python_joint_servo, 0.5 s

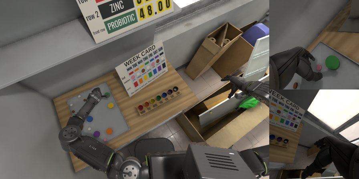R joints 157 81 -127 127 89 -81 45, 419 -313 372, 0 0 -100, 100 0 0, 81, tips 13 -10 103, 18 89 104, 3 90 105, -11 90 102, -24 88 86. L joints 91 67 -123 85 56 -32 62, 556 450 49, -1 -1 -100, -96 -28 1, 28, tips 12 -11 104, 13 -68 106, 6 -36 63, -8 -34 56, -18 -33 50. Torso joints 732. Base. Camera 174 173 1009, 39 0 -92, -6 -100 -3
right.servo_j([2.735, 1.413, -2.217, 2.224, 1.552, -1.418, 0.788])
right.gripper.move(0.081)
right.move_thumb(0.013, -0.010, 0.103)
right.move_index(0.018, 0.089, 0.104)
right.move_middle(0.003, 0.090, 0.105)
right.move_ring(-0.011, 0.090, 0.102)
right.move_little(-0.024, 0.088, 0.086)
left.servo_j([1.594, 1.167, -2.148, 1.491, 0.971, -0.564, 1.074])
left.gripper.move(0.028)
left.move_thumb(0.012, -0.011, 0.104)
left.move_index(0.013, -0.068, 0.106)
left.move_middle(0.006, -0.036, 0.063)
left.move_ring(-0.008, -0.034, 0.056)
left.move_little(-0.018, -0.033, 0.050)
torso.move(0.732)
base.move(0.000, 0.000, 0.000)

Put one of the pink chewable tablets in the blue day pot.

left.servo_j([1.534, 1.129, -2.144, 1.397, 0.971, -0.499, 1.080])
left.move_thumb(0.012, -0.011, 0.105)
left.move_index(0.013, -0.067, 0.106)
left.move_middle(0.006, -0.036, 0.062)
left.move_ring(-0.008, -0.034, 0.055)
